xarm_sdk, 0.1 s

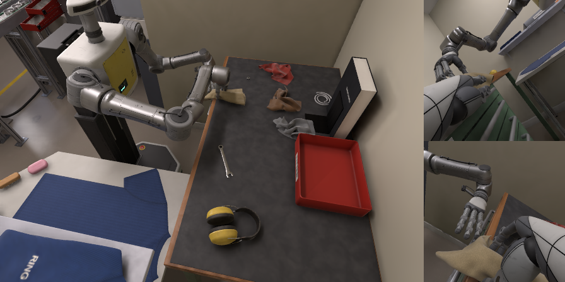R 541 179 941, -9 0 -100, 4 100 0, 46, tips 14 20 134, 24 82 135, 7 82 135, -11 80 131. L 444 299 813, 15 -62 -77, -18 74 -64, 38, tips 30 -105 101, 29 -152 108, 5 -166 110, -19 -156 105. Base. Camera 727 -835 1820, -14 61 -78, 98 21 -1
right.set_servo_cartesian([540.6, 179.5, 940.8, -179.9, -5.0, 177.6])
right.set_gripper_position(375)
right.move_thumb(13.6, 20.2, 134.0)
right.move_index(24.3, 81.9, 135.3)
right.move_middle(6.7, 82.3, 134.8)
right.move_ring(-11.3, 80.4, 130.9)
left.set_servo_cartesian([444.0, 298.8, 812.9, -140.0, 0.0, -166.2])
left.set_gripper_position(312)
left.move_thumb(30.5, -104.8, 100.7)
left.move_index(28.9, -152.2, 108.2)
left.move_middle(4.9, -165.9, 110.3)
left.move_ring(-19.3, -156.4, 105.3)
base.move(0.0, 0.0, 0.0)

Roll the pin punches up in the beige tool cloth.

right.set_servo_cartesian([540.5, 179.5, 938.9, -179.8, -5.0, 177.6])
right.set_gripper_position(252)
right.move_thumb(14.6, 28.1, 133.1)
right.move_index(24.9, 77.8, 135.4)
right.move_middle(6.6, 80.9, 135.3)
right.move_ring(-11.2, 80.2, 131.6)
left.set_servo_cartesian([444.6, 293.7, 811.9, -140.1, 0.0, -166.2])
left.move_thumb(30.8, -104.3, 100.8)
left.move_index(28.5, -154.9, 104.4)
left.move_middle(4.7, -165.0, 111.1)
base.move(-0.2, 0.0, 0.0)
